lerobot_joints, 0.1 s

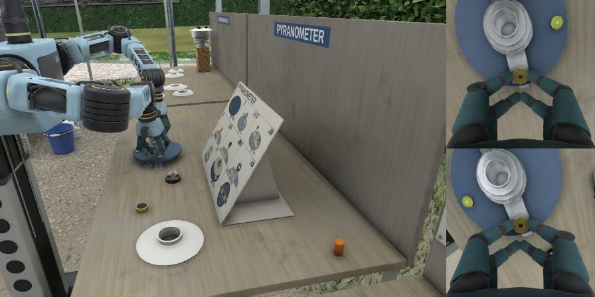R joints 82 33 -97 116 -103 75 -75, 384 -33 51, 5 14 -99, 94 -35 0, 19, tips 19 -17 130, 19 18 131, -19 5 126, -19 -7 127. L joints 105 46 -121 118 -85 60 -126, 395 130 50, -4 -15 -99, -97 23 0, 18, tips 19 17 130, 19 -18 131, -19 -6 126, -19 6 127. Torso joints 721. Base. Camera 436 -1040 498, 16 90 -41, 98 -19 -3
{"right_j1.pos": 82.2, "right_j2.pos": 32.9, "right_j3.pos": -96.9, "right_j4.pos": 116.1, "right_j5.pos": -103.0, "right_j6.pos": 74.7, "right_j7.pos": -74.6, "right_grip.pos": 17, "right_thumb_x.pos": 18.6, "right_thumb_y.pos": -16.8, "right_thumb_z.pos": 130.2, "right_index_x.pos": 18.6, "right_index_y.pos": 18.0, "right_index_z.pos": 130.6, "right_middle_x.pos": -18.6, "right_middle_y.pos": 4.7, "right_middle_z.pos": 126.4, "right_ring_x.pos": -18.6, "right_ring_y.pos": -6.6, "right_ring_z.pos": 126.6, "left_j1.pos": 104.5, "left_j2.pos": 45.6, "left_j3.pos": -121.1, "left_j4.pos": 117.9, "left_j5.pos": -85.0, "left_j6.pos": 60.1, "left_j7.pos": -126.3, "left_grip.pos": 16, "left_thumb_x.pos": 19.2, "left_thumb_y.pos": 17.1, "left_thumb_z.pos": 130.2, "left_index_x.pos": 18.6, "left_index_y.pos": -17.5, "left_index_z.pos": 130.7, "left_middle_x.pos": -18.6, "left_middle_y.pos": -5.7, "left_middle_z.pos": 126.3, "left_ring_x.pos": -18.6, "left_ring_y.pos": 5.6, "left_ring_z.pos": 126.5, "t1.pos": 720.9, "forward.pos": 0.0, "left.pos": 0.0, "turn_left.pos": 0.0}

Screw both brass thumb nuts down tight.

{"right_j1.pos": 82.7, "right_j2.pos": 26.3, "right_j3.pos": -96.3, "right_j4.pos": 112.9, "right_j5.pos": -101.3, "right_j6.pos": 82.5, "right_j7.pos": -36.9, "right_grip.pos": 3, "right_thumb_x.pos": 18.6, "right_thumb_y.pos": -1.1, "right_thumb_z.pos": 124.3, "right_index_x.pos": 18.6, "right_index_y.pos": -6.5, "right_index_z.pos": 119.6, "right_middle_x.pos": -18.6, "right_middle_y.pos": -5.7, "right_middle_z.pos": 120.4, "right_ring_x.pos": -18.6, "right_ring_y.pos": 4.3, "right_ring_z.pos": 120.8, "left_j1.pos": 105.1, "left_j2.pos": 38.1, "left_j3.pos": -120.2, "left_j4.pos": 114.2, "left_j5.pos": -85.5, "left_j6.pos": 65.4, "left_j7.pos": -160.4, "left_grip.pos": 3, "left_thumb_x.pos": 19.0, "left_thumb_y.pos": 2.2, "left_thumb_z.pos": 124.4, "left_index_x.pos": 18.6, "left_index_y.pos": 5.5, "left_index_z.pos": 120.1, "left_middle_x.pos": -18.6, "left_middle_y.pos": 3.9, "left_middle_z.pos": 121.1, "left_ring_x.pos": -18.6, "left_ring_y.pos": -4.9, "left_ring_z.pos": 120.7, "t1.pos": 720.5, "forward.pos": 0.0, "left.pos": -0.1, "turn_left.pos": 0.0}
